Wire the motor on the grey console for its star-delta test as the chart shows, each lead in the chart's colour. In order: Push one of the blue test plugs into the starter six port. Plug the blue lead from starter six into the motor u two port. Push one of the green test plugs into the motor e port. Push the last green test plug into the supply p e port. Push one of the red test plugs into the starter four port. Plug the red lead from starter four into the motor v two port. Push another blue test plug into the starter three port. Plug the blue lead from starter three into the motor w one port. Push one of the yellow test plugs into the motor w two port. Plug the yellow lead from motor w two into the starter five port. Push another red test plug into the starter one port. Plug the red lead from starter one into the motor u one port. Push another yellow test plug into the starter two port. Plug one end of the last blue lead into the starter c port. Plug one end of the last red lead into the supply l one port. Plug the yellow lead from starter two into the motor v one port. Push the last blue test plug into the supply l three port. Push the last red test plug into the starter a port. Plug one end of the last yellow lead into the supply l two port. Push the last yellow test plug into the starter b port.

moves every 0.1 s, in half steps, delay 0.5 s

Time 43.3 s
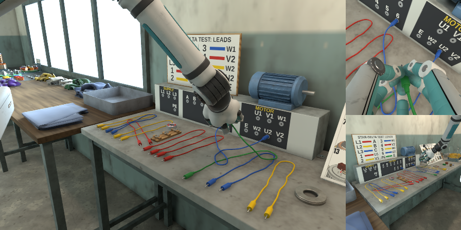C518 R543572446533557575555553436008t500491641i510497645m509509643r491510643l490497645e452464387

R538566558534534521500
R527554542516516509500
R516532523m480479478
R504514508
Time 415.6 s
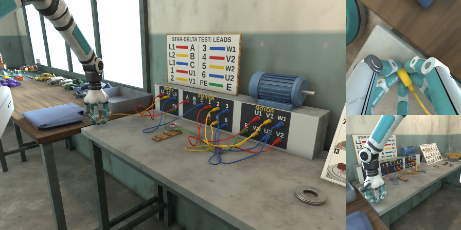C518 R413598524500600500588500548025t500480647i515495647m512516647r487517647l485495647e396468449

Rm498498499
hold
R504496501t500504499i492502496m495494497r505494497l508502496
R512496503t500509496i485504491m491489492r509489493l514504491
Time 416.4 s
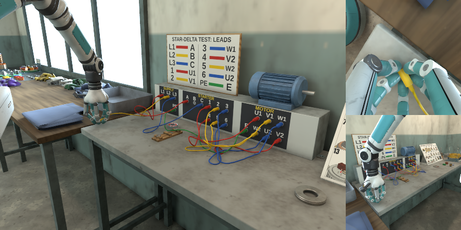C518 R413598524500600500588500548023t500481646i513496647m512515646r488516646l488496646e396468449

R499498497i483506488
hold
Rt500503498l518506488
hold
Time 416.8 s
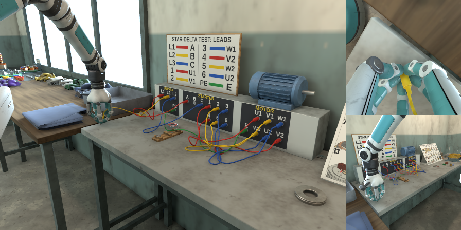C518 R416598525499600500588501547010t500489642i511497646m510510644r491510643l490497645e397469449

hold
Rl517506488
R498496496
Rm490491492
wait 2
Rt500505496i480508485m488488489r511488489l521507485
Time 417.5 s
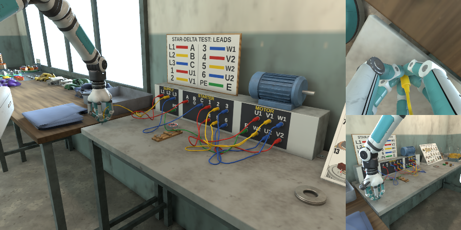C518 R416598526500600500588500548009t500490642i511497645m510510644r491510643l489497645e397469449

R501494498t500513491i471510475m483480480r517480480l530510474
R503478499i470511474m482479479r517479479l531510473
R504460501i470511474m482479479l531511473
R504452501
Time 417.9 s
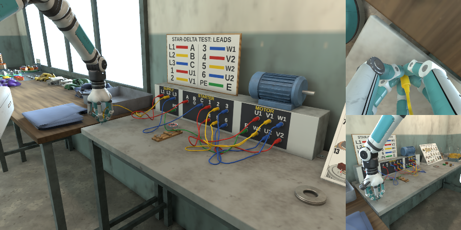C518 R416598525500600500588500548009t500490642i511497645m509510644r491510643l489497645e397469449

R504456501
R503472499i470511474
Rr518480480
hold
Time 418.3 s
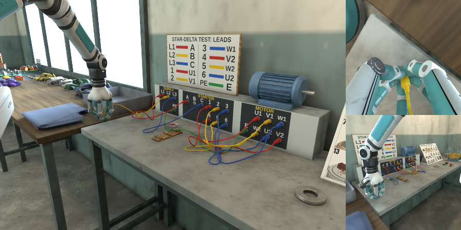C518 R416595526500600500588500548008t500491641i510497645m509510643r491509643l490497645e397468449

hold
R511474498504506498500
R526450498509514497500
R544428499522532496500
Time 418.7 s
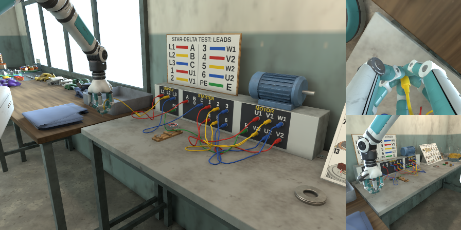C518 R417588526500600500588500548008t500491641i510497645m509510643r491509643l490497645e397464446

R560418500534552497500
R574418502542566499500
R581432505547574503500
R586448508550576505500
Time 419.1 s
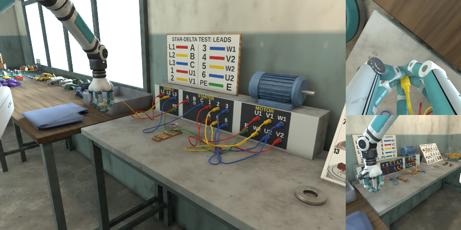C518 R419584527501600502589499545008t500491641i510497645m509510643r491509643l490497645e397463445

R588460509550576508500
R585470507551572511500
R583478506551570513500
R585484503555570518500
